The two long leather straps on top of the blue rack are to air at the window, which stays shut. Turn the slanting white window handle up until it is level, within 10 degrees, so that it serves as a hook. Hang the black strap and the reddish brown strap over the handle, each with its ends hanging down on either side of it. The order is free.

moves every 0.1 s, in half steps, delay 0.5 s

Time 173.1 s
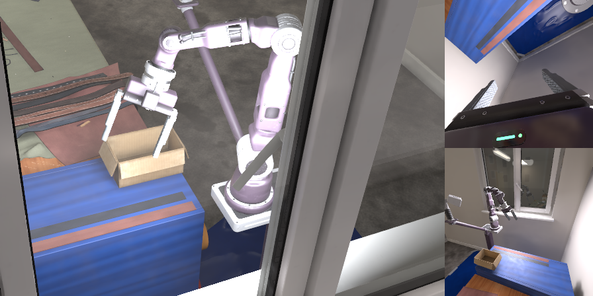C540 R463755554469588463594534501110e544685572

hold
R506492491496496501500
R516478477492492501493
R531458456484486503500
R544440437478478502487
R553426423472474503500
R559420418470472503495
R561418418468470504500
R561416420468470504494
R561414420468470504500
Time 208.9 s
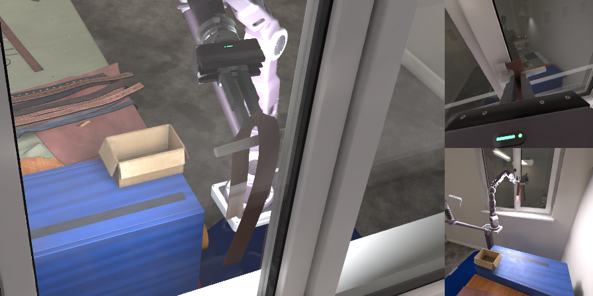C540 R524667470535529411407500463012e533685566

hold
hold
hold
hold
hold
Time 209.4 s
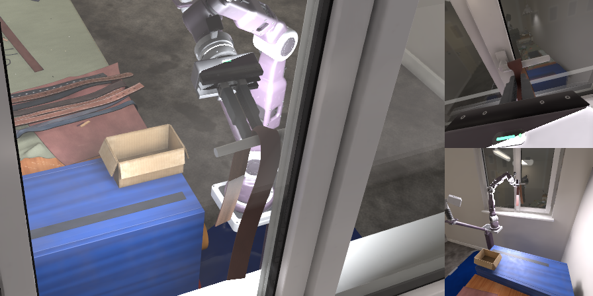C540 R525675471538529412408500460012e538685566

hold
hold
hold
hold
hold
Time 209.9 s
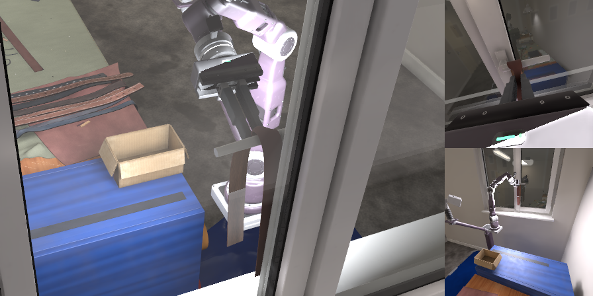C540 R524675471538529412408500460012e538685566

hold
hold
hold
hold
hold
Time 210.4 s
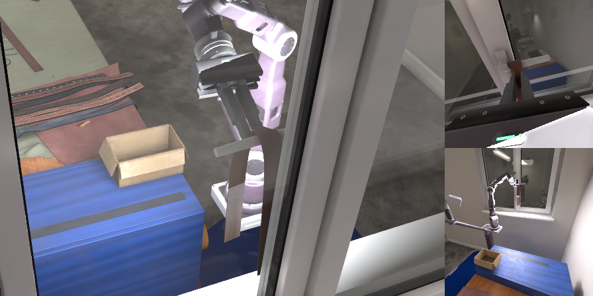C540 R524675471538529412408500460012e538685566

hold
hold
hold
hold
hold
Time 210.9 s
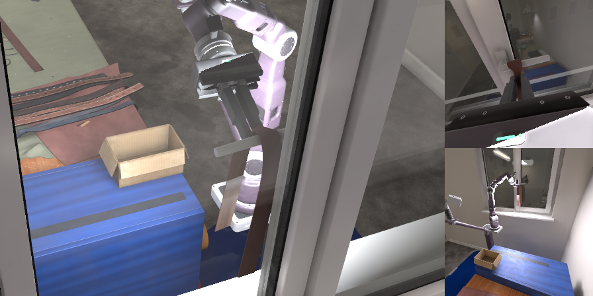C540 R524675471538529412408500460012e538685566

hold
hold
hold
hold
hold
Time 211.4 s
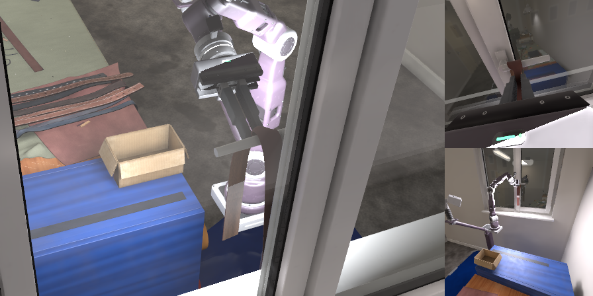C540 R524675471538529412408500460012e538685566

hold
hold
hold
hold
hold
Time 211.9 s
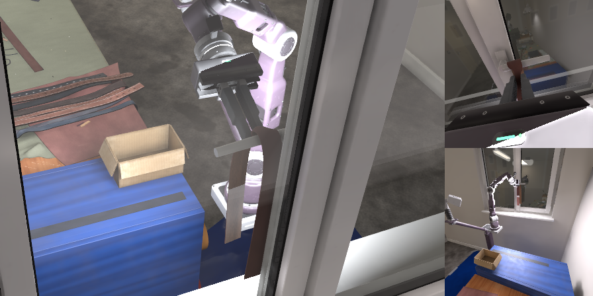C540 R524675471538529412408500460012e538685566

hold
hold
hold
hold
hold
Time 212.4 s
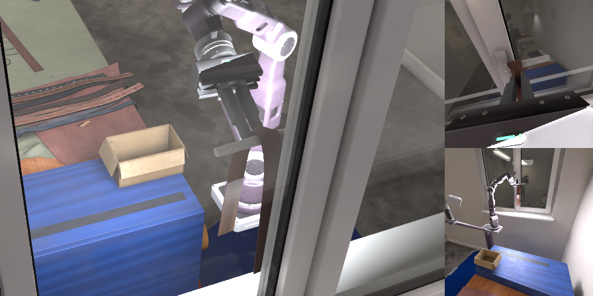C540 R524675471538529412408500460012e538685566

hold
hold
hold
hold
hold
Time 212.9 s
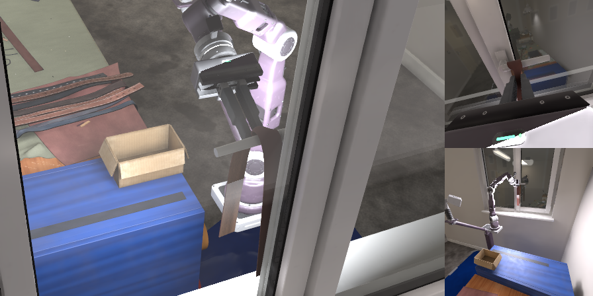C540 R524675471538529412408500460012e538685566

hold
hold
hold
hold
hold
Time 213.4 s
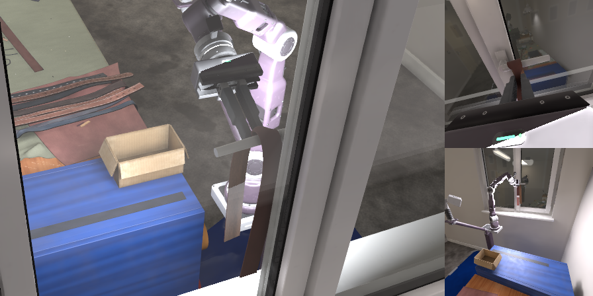C540 R524675471538529412408500460012e538685566

R500500500500500500527
hold
hold
hold
hold
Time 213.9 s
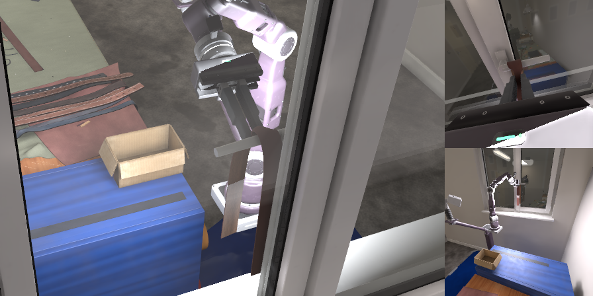C540 R524675471538529412408500460012e538685566

hold
hold
hold
R495500509500500500505
R488500526
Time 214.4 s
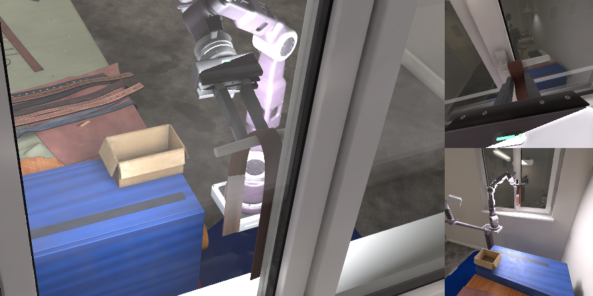C540 R524675471538529412408500460038e538685566

R474506545502502500500
R454520563504506499500
R438536572508510497500
R426548576511516496500
R424558576515522495500
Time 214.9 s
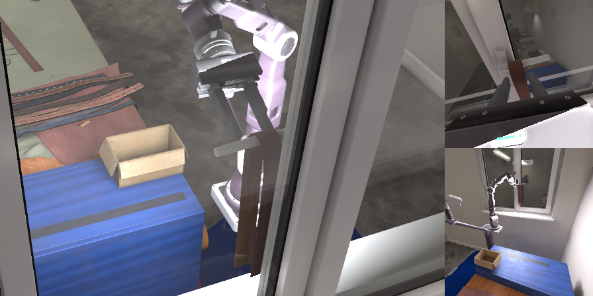C540 R524675472538529412408500460044e538685567

R426564576517524495500
R428568574519526495500
R428572574521526494500
R430576573521526494500
R432578573519526495500
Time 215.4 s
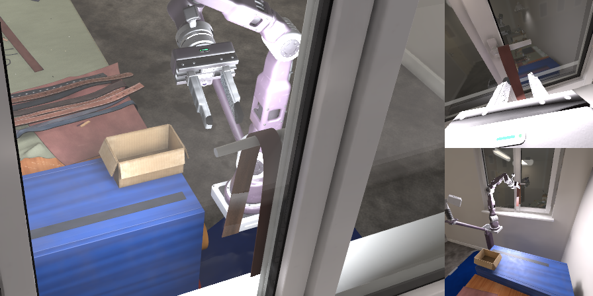C540 R511682489531533411405504468044e542685567

R434578573519526495500
R436580574521526492500
R436584574521526492500
R438584572521528494500
R440586572521528494500
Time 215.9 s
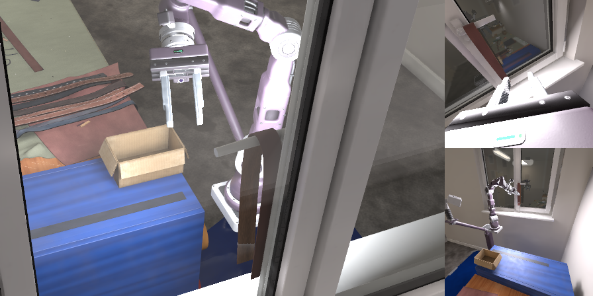C540 R494699507514544411401512491044e544685568

R440588572521528494500
R441588569519526495500
R441590569519526495500
R443592569521528494500
R445594569521528494500
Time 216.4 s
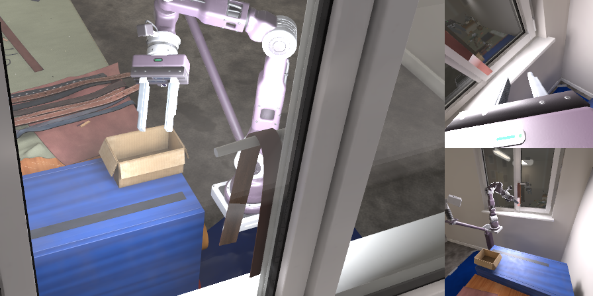C540 R478718525497557418403517515044e540685569

R447594568521528494497
R447596568521528494497
R451598566521528494500
R452600563521528494500
R454602563519528495500
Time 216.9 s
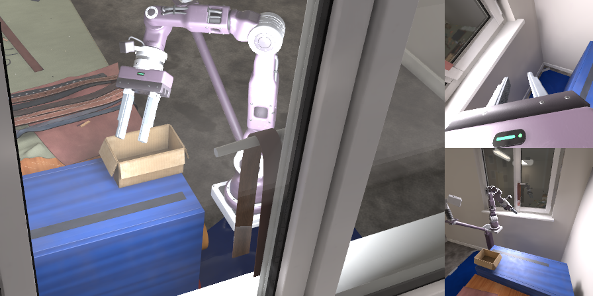C540 R464740542484568429410519539044e534684571

R456602561519528495500
R458604558521528494500e447514522
R461604556521526494500
R463606553522526496500
R466608549520526496500
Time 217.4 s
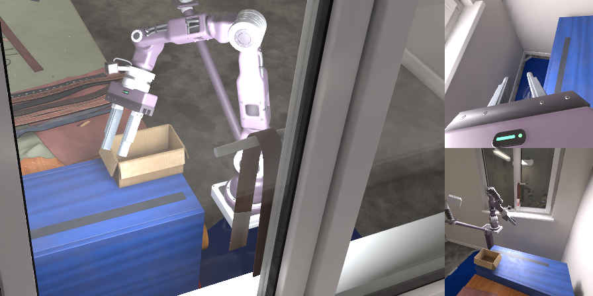C540 R452764558474579445422516560041e524685575

R470610546519528495500
R473614543519528495500
R474614537517524495500
R479614532516518497500
R484606525510514498500
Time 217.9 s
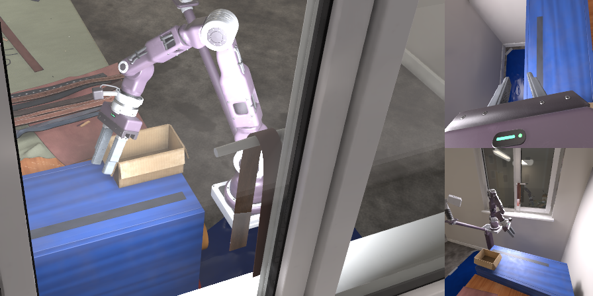C540 R443789572468588464438510578041e509689580

R491592516506508499500
R494570509
R495542505
R496520503
R498508502
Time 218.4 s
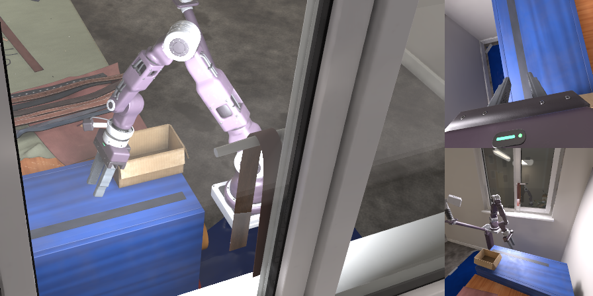C540 R436817581467593482454501589041e489700584

hold
hold
hold
R493512495
R486526492
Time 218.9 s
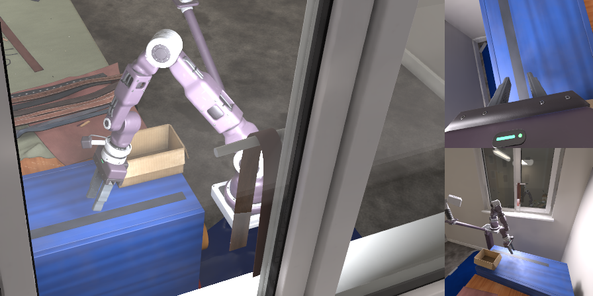C540 R435830583467593484456500590041e479710591

R480542489
R480544489
R484542493
R491534497
R496526499
R500520498
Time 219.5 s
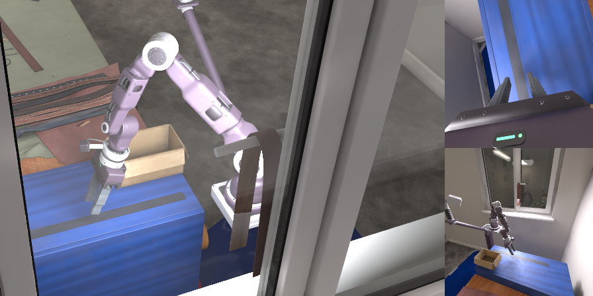C540 R433833582467593484456500590041e477712591

R500512500
hold
R500506500500500500460
hold
hold
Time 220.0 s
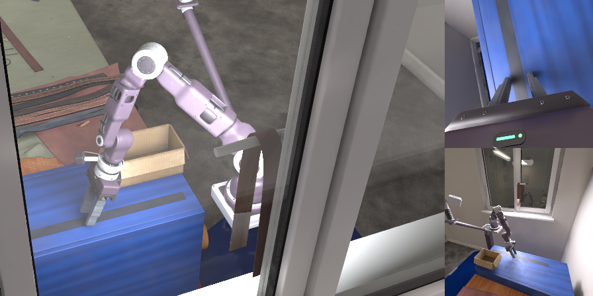C540 R430842581467593484456500590041e471721593

hold
hold
hold
R498506502
hold
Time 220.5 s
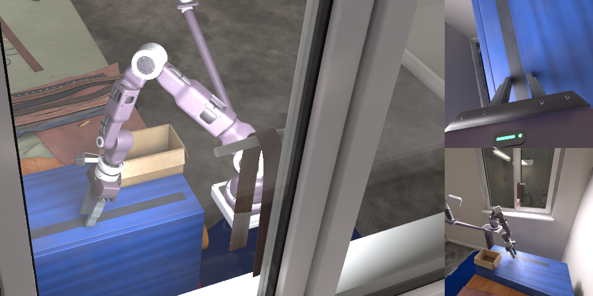C540 R431843581466593484456500590028e470722594

hold
R498488502
R498466500
R499438496
R501416496
R503400491
R504388489
R505384485
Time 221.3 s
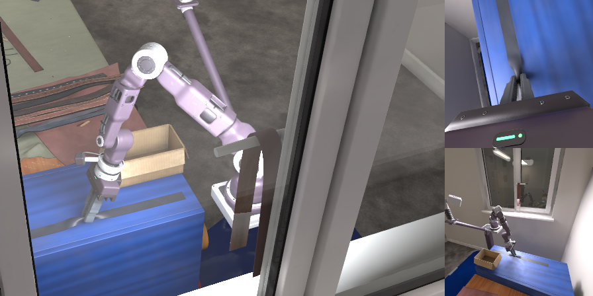C540 R431841581466593484456500590012e471721594

R507382481
R508382476
R510384474e581454451
R513384471498498500500
R514386467496496501500
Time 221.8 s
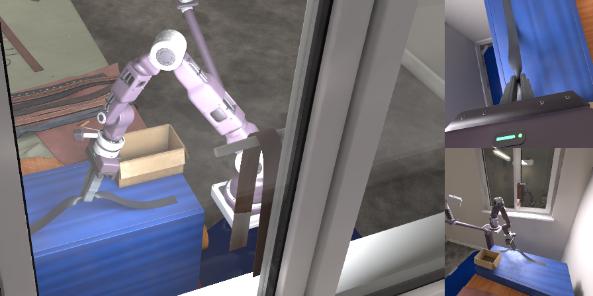C540 R431818579466593484456500590012e482705582

R518386462492492503500
R519386456489486506500
R520388452485482509500
R521388449483480509500
R525388445480476512500
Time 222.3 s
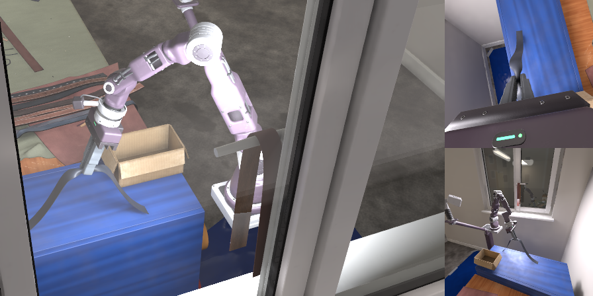C540 R434789573466593483456500590012e502692569

R526392442478474512500
R528394440478474512500
R529394436478476512500
R532396431478476512500
R536398429478474512500
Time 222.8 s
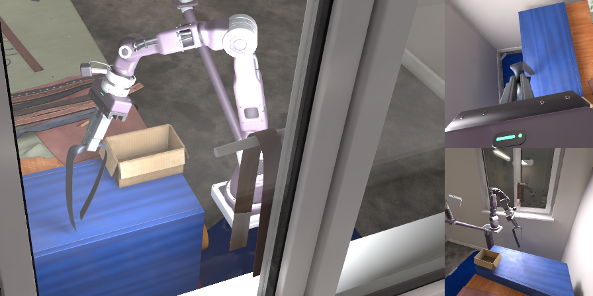C540 R439762562463588470445505583012e520686570

R538398426478474512500
R538400426478474512500
R540404426478474512500
R541406424478474514500
R544406419478474514500
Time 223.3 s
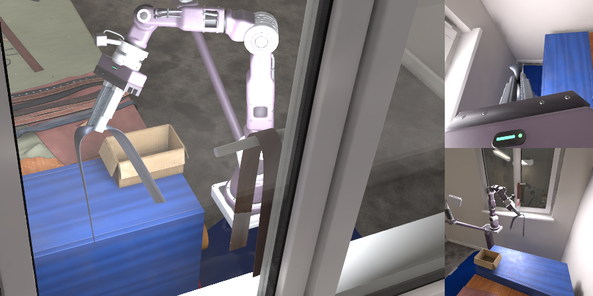C540 R446736547463577448428512569012e531685572

R546410417478474512500
R548412416478474512500
R548414416476476512500
R552416414476476512500
R551420412478476512500
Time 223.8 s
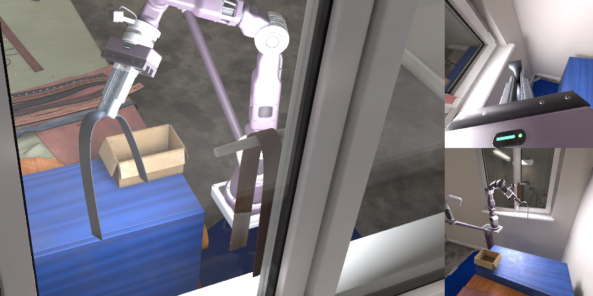C540 R455712529468563429414513550011e536684572

R555422409478474512500
R555428409478474512500
R555432409478476512500
R555434407480478512500
R557440407481482509500
